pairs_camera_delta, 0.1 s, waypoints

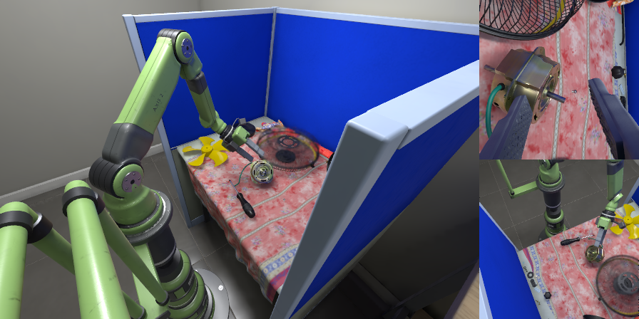R 68 -9 799, 75 58 32, 56 -31 -77, 55. Camera 645, 0 -76 -65

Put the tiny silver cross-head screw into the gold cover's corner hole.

position x=+31 y=+14 z=-16 rotation rx=-10.4 ry=-26.5 rz=-10.7 grip=-9
